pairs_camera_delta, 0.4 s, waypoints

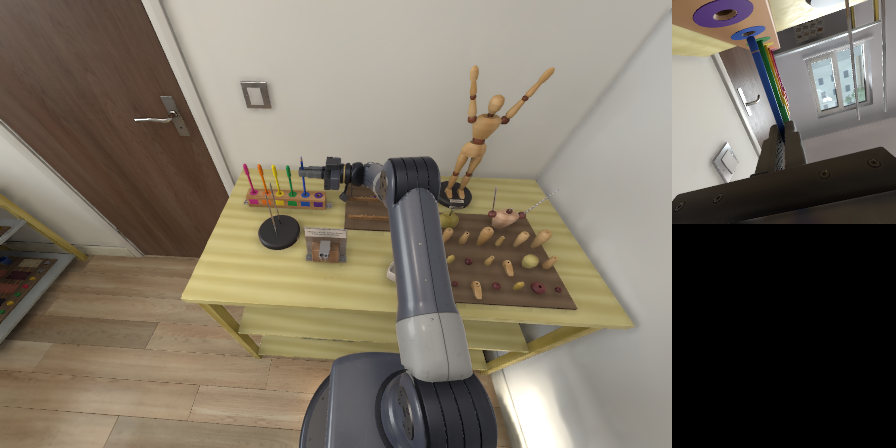R -107 -168 808, -100 -6 3, -6 77 -64, 6. Base. Head 4 50. Camera 662, 0 -64 -77

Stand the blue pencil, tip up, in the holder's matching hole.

position x=+0 y=+6 z=+7 grip=-6 | base forward=+0 left=+0 turn_left=+0.0 | head pan=+0.0 tilt=-0.1
